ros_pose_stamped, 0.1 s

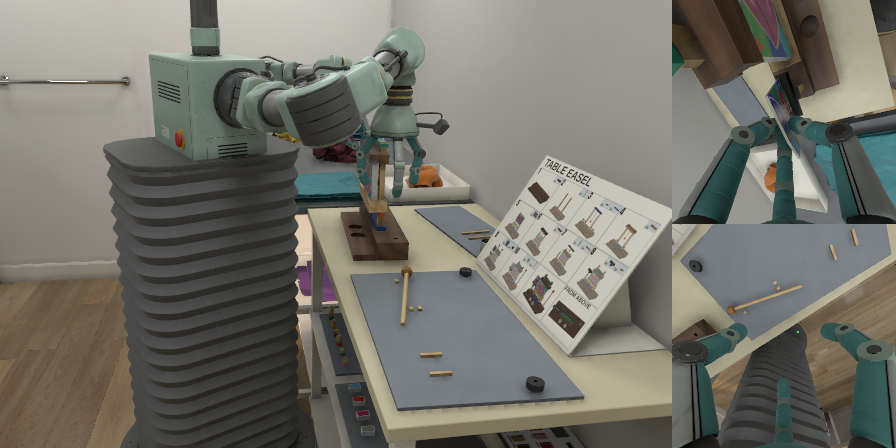R 210 -449 282, 0 0 -100, -100 0 0, 93, tips 0 -54 147, 47 27 147, -47 27 147. L 529 70 222, 21 -31 -93, -88 35 -32, 2, tips 0 14 146, 6 -2 146, -7 -3 147. Base. Camera -483 -1277 571, 53 78 -33, 83 -56 2
right_pose: {position: {x: 0.2098, y: -0.4489, z: 0.2822}, orientation: {x: 0.707, y: -0.707, z: 0.000, w: 0.000}}
right_gripper: {position: 0.0929}
right_thumb: {thumb_x: 0.0000, thumb_y: -0.0544, thumb_z: 0.1466}
right_index: {index_x: 0.0475, index_y: 0.0268, index_z: 0.1468}
right_middle: {middle_x: -0.0473, middle_y: 0.0270, middle_z: 0.1469}
left_pose: {position: {x: 0.5288, y: 0.0697, z: 0.2223}, orientation: {x: -0.537, y: 0.822, z: -0.189, w: 0.005}}
left_gripper: {position: 0.0022}
left_thumb: {thumb_x: 0.0000, thumb_y: 0.0143, thumb_z: 0.1459}
left_index: {index_x: 0.0056, index_y: -0.0016, index_z: 0.1462}
left_middle: {middle_x: -0.0066, middle_y: -0.0029, middle_z: 0.1466}
base: {forward: 0.0000, left: 0.0000, turn_left: 0.000}

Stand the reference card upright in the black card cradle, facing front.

right_pose: {position: {x: 0.2097, y: -0.4488, z: 0.2822}, orientation: {x: 0.707, y: -0.707, z: 0.000, w: 0.000}}
right_gripper: {position: 0.0930}
right_thumb: {thumb_x: 0.0000, thumb_y: -0.0546, thumb_z: 0.1467}
right_index: {index_x: 0.0469, index_y: 0.0263, index_z: 0.1467}
right_middle: {middle_x: -0.0469, middle_y: 0.0265, middle_z: 0.1469}
left_pose: {position: {x: 0.5444, y: 0.0618, z: 0.2251}, orientation: {x: -0.549, y: 0.830, z: -0.088, w: -0.044}}
left_gripper: {position: 0.0000}
left_thumb: {thumb_x: 0.0000, thumb_y: 0.0134, thumb_z: 0.1459}
left_index: {index_x: 0.0005, index_y: -0.0002, index_z: 0.1436}
left_middle: {middle_x: -0.0011, middle_y: -0.0009, middle_z: 0.1438}
